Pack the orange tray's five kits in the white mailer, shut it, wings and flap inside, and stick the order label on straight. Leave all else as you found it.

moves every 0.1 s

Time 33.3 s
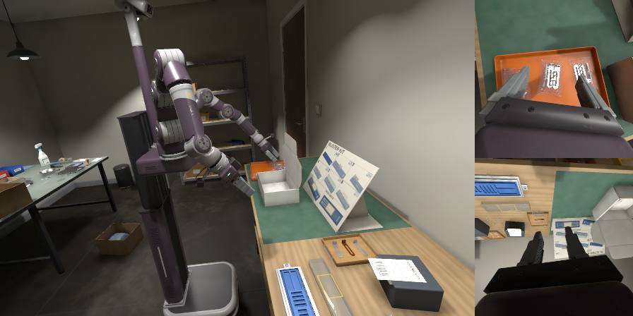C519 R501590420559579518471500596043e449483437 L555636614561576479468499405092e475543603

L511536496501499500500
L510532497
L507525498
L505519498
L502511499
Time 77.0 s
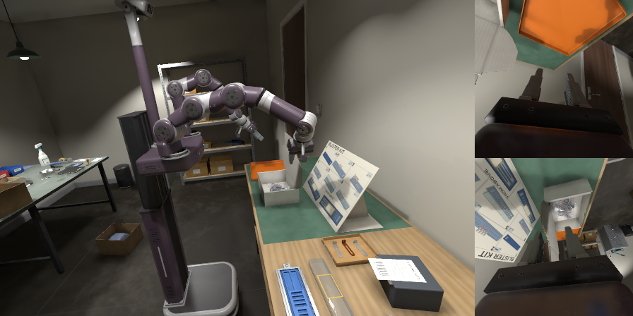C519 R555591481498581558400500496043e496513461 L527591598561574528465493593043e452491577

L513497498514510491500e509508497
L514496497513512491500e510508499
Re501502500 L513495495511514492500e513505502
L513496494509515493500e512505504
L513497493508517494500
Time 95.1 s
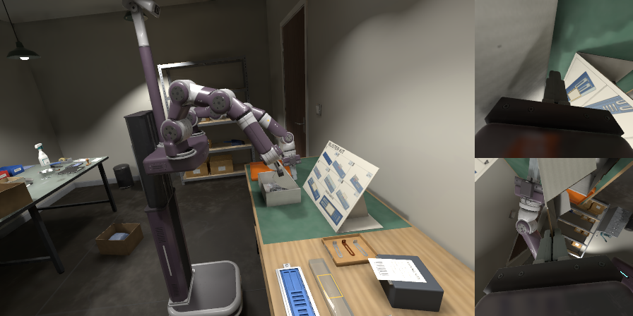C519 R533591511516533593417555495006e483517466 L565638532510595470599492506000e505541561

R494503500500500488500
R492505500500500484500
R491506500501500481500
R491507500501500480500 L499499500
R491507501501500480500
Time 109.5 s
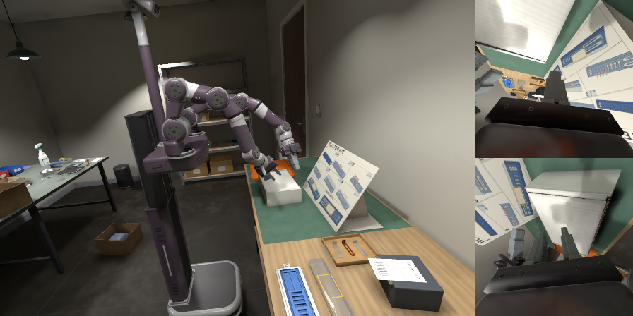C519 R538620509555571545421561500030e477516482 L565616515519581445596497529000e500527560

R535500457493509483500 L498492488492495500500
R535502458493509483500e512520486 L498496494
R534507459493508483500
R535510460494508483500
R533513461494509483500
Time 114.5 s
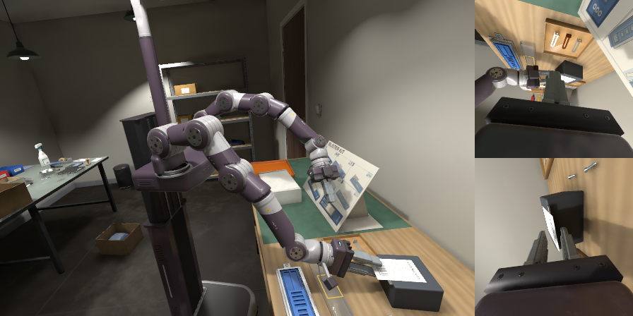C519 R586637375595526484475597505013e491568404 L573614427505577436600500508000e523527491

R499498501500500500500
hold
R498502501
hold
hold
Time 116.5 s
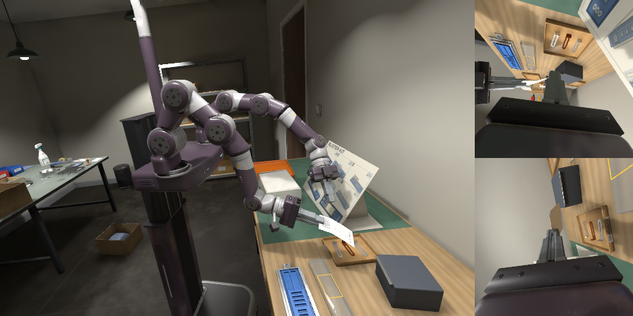C519 R556616405590527466475596510000e482536425 L573614427505577436600500507000e523527491

R467496538500507499500
R469497535499506499500
R477497527499505500500
R485497518
R492498509
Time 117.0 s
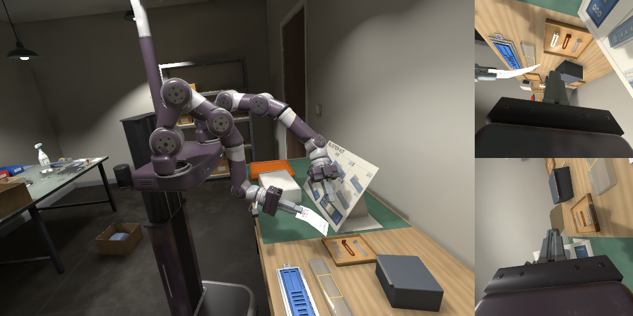C519 R544615418587526459476596511000e480532440 L573614428505577436600500507000e523527490

hold
hold
hold
B500500501
B497505508
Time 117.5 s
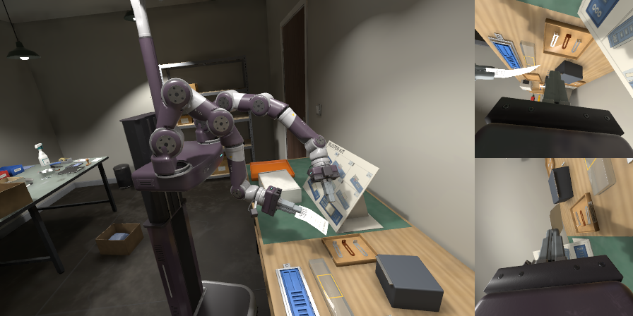C519 R543615419587526459476597511000e480532441 L573614428505577436600500508000e523527491

B492513520
B486523535
B480531550
B475538561
R498498504500501499500 B472542569
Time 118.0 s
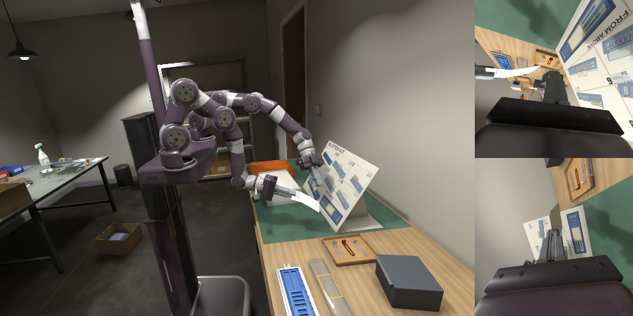C519 R546615455593526473475597507000e480532462 L574614468515577438597500524000e515526517

B470546574
B468547577
B469545574
B471543570
B475538562
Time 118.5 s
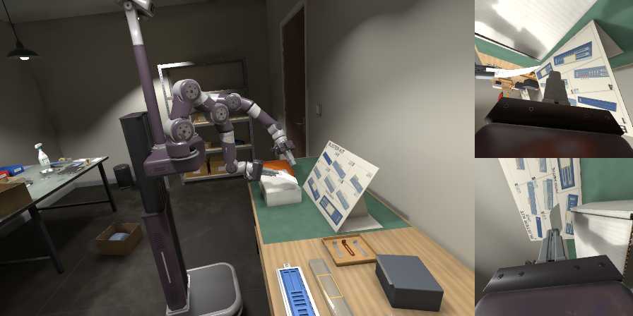C519 R537615511597526498474597501000e472532501 L560614532531577444588500548000e491526563

B480532551
B486523537
R502500496 B492514522
hold
hold
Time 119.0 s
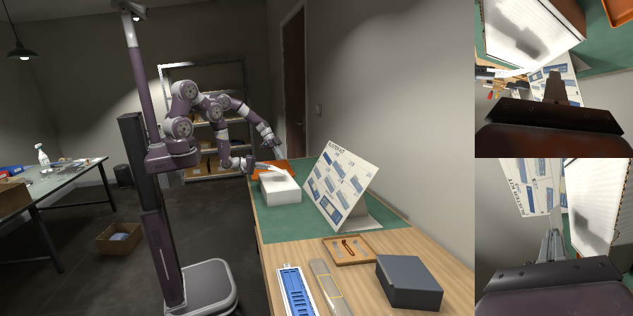C519 R530615530596526507474597498000e465532518 L552614553536577447583500556000e477527582

hold
hold
hold
hold
hold
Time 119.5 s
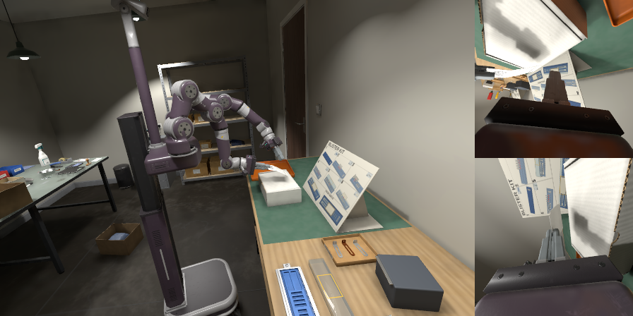C519 R530615530596526507474597498000e465532517 L552614552536577447583500556000e477527582

hold
R500505500 L500502495
R499511502 L500506490
R498517503e508516509 L501512482e502507496
R498521503 L503517476
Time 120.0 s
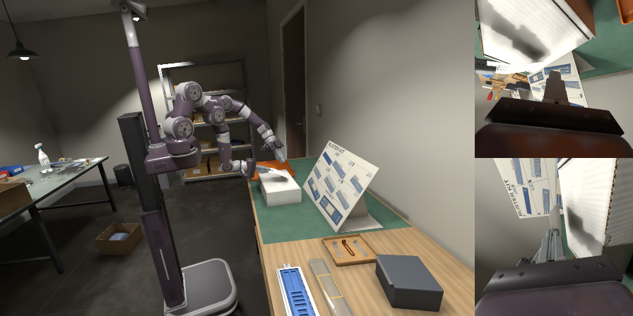C519 R531620531596526507474597498000e466536519 L553618547536577447583500556000e478529579

R499522502e512521510 L503520471e504513491
R499521500 L504519472
R499518499e509517507 L502515478
R498513500 L501510485
R498507500 L498507491499499499500
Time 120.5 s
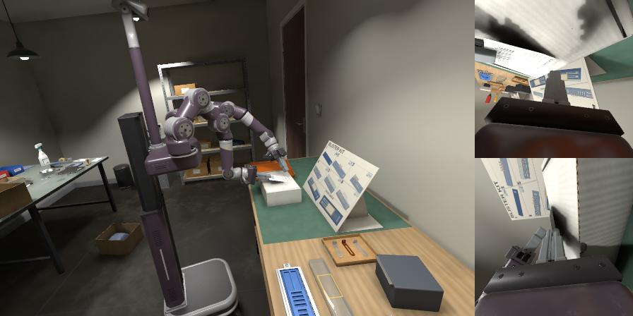C519 R531630531596526507475597498000e470546523 L555626536536577447583500556000e481537572

L497507492
L496510491
R499499500 L496513489
L496513490
R499499500500500500514 L497509492
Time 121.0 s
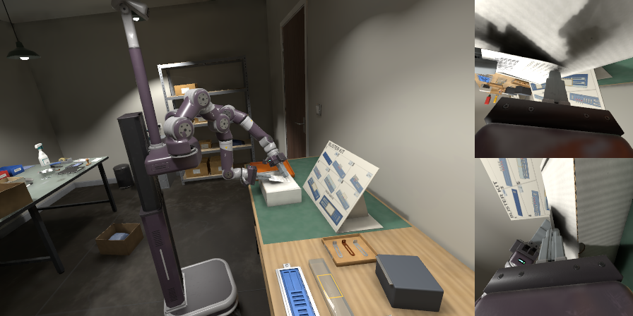C519 R531630531596526507474597498002e470547523 L553633531537577447582500557000e480542569

L498504495
hold
hold
hold
hold
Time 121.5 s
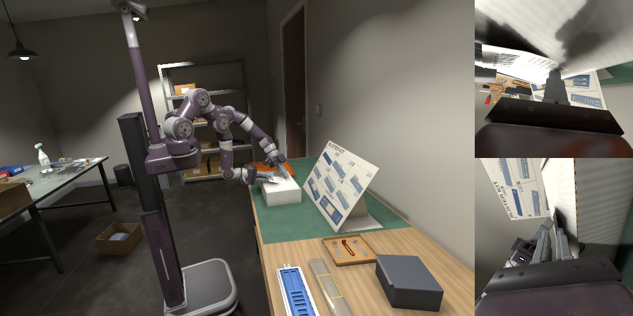C519 R531630531596526507474597498014e470547523 L553633530537576447582500557000e480543569

L499502500
L499504500
Le495510501
hold
hold
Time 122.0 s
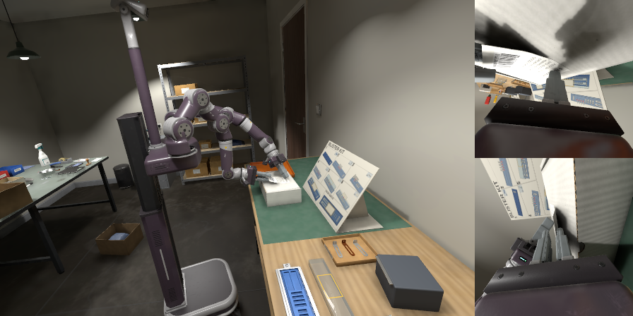C519 R530630531596526507474597498014e471547523 L553633530537576447582500557000e479545569

hold
R492499500
R486498499
R487493499500500503500
R494490500500500506500
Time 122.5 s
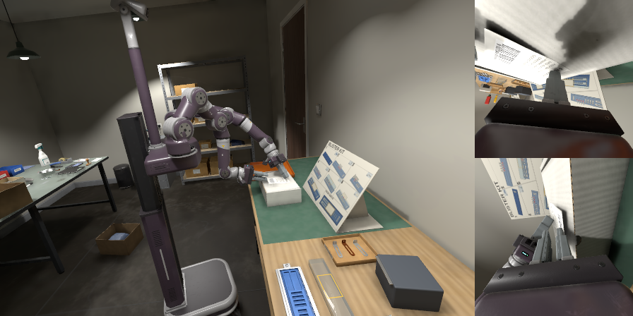C519 R526628531596528507472596498014e468545524 L553633530537576447582500557000e479545569

R508494500499500511500
R520500501498500516500
R527502502499500519500
R527503502499500518486
R526507501499499512500
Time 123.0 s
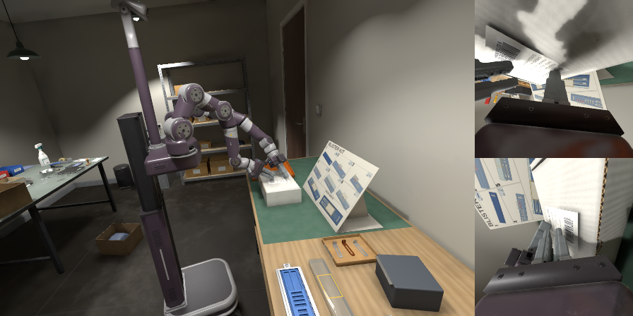C519 R537629532584553506447585496000e475531520 L553633530537576447582500557000e479545569

R523512502
R514514501500500502500
R504512500
R499507500
hold
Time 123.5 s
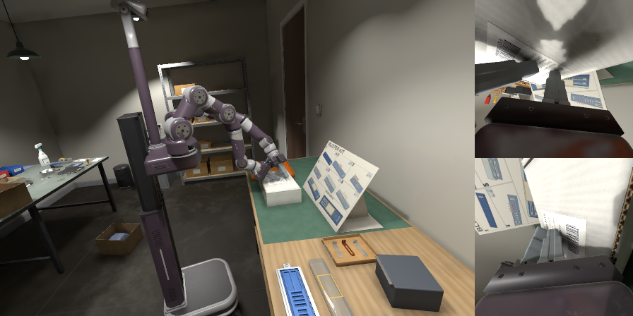C519 R542634532583555507445583496000e480535519 L553633530537576447582500557000e479545569

hold
hold
R492504500
R485504499
R476505498
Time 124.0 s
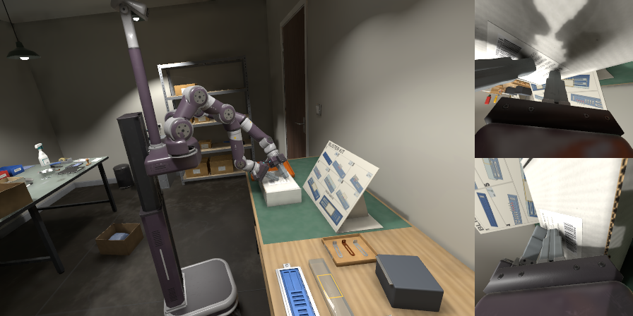C519 R540634532584554507446584496000e479536519 L553633530537576447582500557000e479545569

R472505497
R473505497
R477504497 L498504500
R484504497 L493504500
L487504499
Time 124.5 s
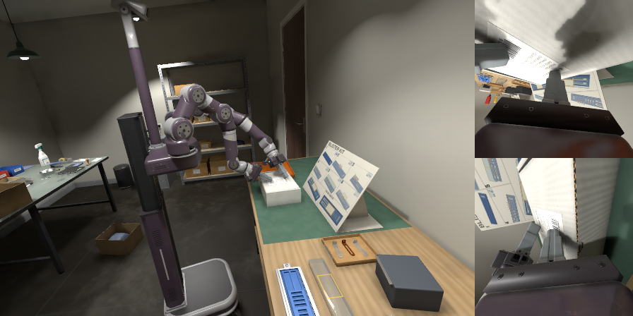C519 R531635531583555507445584496000e475535521 L552633530537576447582499557000e479545569

L480504498
L475504498
L475504498
L480504499
L486504499
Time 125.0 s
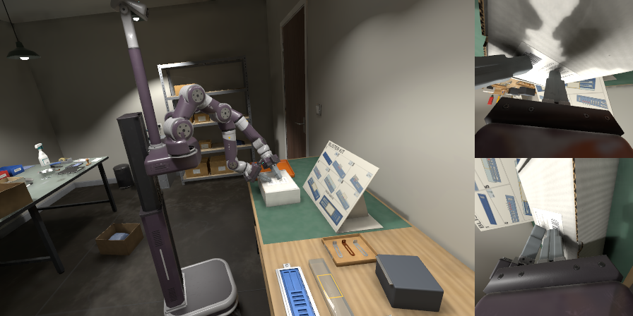C519 R530635531583555507445583496000e475534521 L544633530538576447582499557000e475539568

hold
hold
hold
R499497499 L497497500
R500489499 L496489500
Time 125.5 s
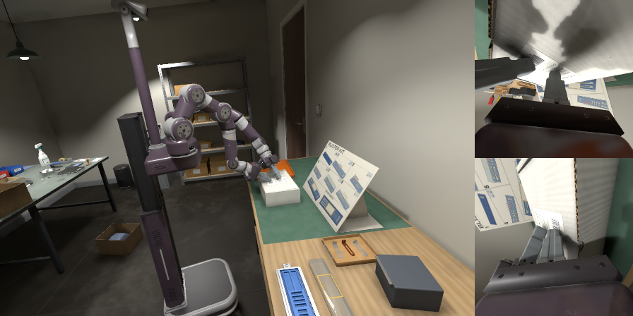C519 R530634531583556507444583496000e475534521 L543633530537576447582500557000e475538568

R500475496 L495474502
R499463493500500500540 L490463506500501500540
R499461485500500499540 L482460513500501500540
R501465478500500499540 L474465520500500501540
R506469473500501499540 L464473525500501502540
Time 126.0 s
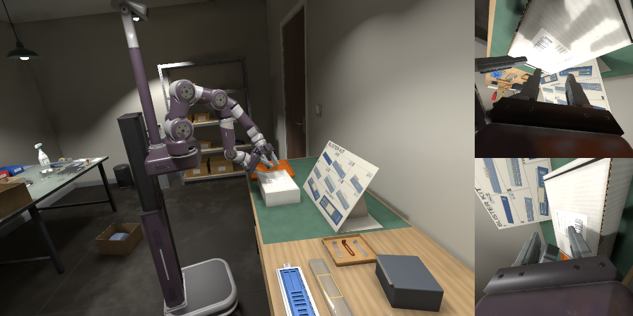C519 R531617524583555508445583495069e472518515 L535616536537577447582500557063e470521571

R506476470500501500525 L465476528500501500531
R502479470500501500500 L467479527e477473516
R501481473 L469481525e477478515
R500486479 L476486519
R500491487 L484492512
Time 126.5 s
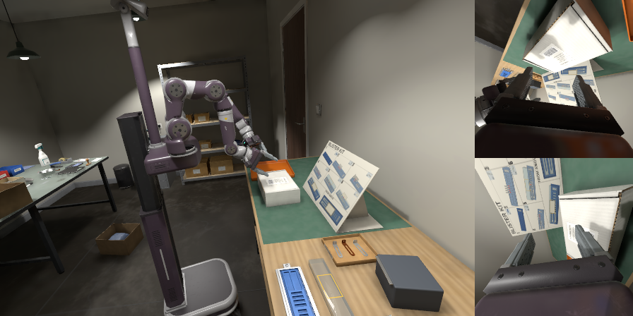C519 R532608511583556507444583496080e472508503 L522607547537576447582499557080e458507579

R500495494 L492496506
R500498498
hold
L498499500
hold
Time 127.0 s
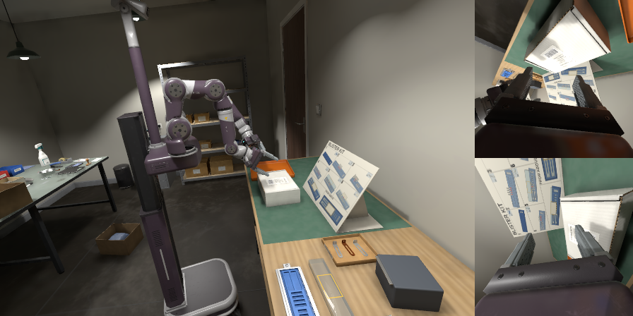C519 R532607510583556507444583496080e472507502 L520606549537577447582500557080e457506579

hold
hold
hold
hold
hold
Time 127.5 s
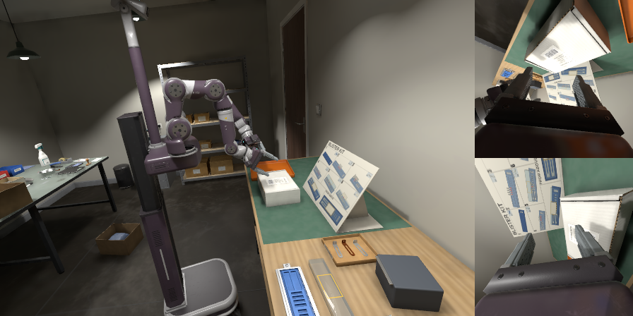C519 R532607510583556507444583496080e472507502 L520606549537577447582500557080e457506579

hold
hold
hold
hold
hold
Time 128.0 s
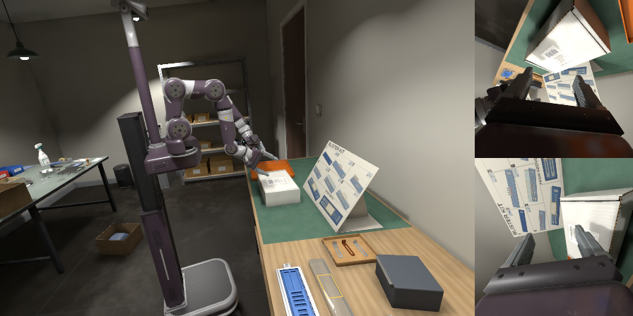C519 R532607510583556507444583496080e472507502 L520606549537577447582500557080e457506579

done
